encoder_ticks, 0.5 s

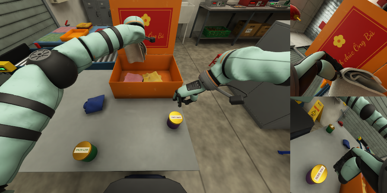R joints 108 84 -86 125 136 -55 -16, 432 -139 157, 0 0 -100, 10 100 0, 0, tips 18 37 68, 15 40 105, 5 37 63. L joints 111 27 -78 48 53 -64 89, 815 47 252, 54 6 -84, -83 -9 -54, 0, tips 4 -31 104, 18 -40 105, 3 -47 108. Torso joints 149. Base. Head 0 36. Camera 214 -1 473, 64 0 -77, 0 -100 0
3278,3005,1067,3465,3600,1424,1862,0,18,37,68,15,40,105,5,37,63,3311,2353,1161,2590,2647,1318,3055,0,4,-31,104,18,-40,105,3,-47,108,149,0,0,2048,2049,2453

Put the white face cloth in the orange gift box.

3278,3005,1067,3465,3600,1424,1862,81,13,-9,103,18,89,104,4,85,105,3311,2353,1161,2591,2647,1318,3056,0,18,-72,79,15,-16,88,5,-28,96,149,0,0,2048,2049,2453
